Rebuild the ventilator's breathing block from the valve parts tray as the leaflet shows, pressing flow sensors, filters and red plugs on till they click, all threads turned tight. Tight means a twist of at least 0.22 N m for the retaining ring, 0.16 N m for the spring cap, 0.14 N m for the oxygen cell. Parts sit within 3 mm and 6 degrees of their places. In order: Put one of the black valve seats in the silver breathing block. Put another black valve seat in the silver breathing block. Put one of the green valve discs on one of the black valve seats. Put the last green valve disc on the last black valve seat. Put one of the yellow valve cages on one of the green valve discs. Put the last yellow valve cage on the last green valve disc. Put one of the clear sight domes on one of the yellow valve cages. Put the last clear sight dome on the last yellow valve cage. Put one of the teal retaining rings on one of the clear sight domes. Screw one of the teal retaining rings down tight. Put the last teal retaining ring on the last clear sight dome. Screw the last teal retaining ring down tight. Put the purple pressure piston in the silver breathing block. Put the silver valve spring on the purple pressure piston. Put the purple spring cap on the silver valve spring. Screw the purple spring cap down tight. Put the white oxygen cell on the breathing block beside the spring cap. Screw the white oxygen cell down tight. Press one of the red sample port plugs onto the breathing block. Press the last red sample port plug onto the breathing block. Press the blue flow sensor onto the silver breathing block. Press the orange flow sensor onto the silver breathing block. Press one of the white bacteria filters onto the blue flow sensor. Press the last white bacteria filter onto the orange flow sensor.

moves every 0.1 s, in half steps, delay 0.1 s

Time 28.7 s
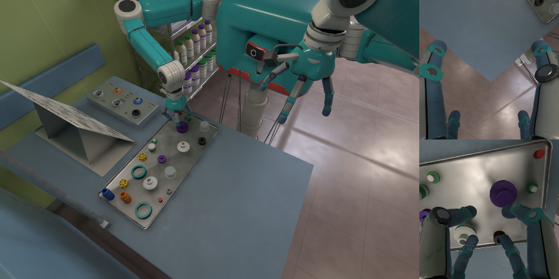C554 R474651390500600500599500513047t500470623i531500623m500530623r469500623e430580444 L545571337500600500415500553126t500573623i573500623m500427623r427500623e613545333

R596504462500476500500
R589512465500478500500
R562528478500484500500
R531536490498492500500
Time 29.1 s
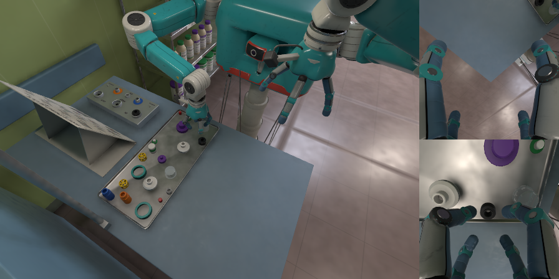C554 R492655382500600501596500528047t500470623i531500623m500530623r469500623e440584430 L546571336500600500415500553126t500573623i573500623m500427623r427500623e613545333

R511524498
R504506501
R502498502500500500500
hold
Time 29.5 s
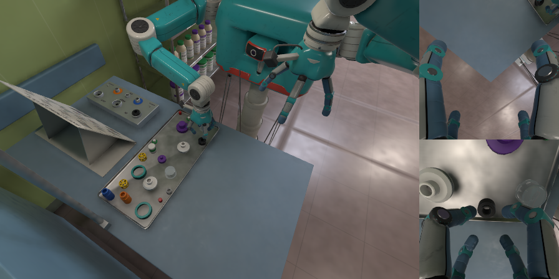C554 R493658382500600500596500529047t500470623i531500623m500530623r469500623e442586429 L546571337500600500415500553126t500573623i573500623m500427623r427500623e613545333

R500500502500498500500t500498500i501500500m500502500r499500500
R500508500500486500500
R503518496500474500500
R505522497500468500500i501500500
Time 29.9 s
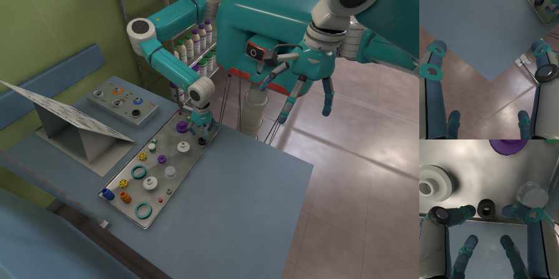C554 R493660381500600500592500539051t500468623i531500623m500532623r468500624e442587428 L545571337500600500415500553126t500573623i573500623m500427623r427500623e613545333

R503522496500468500500
R503522496498466500500
R503522496498466500500
R504522499500468500500
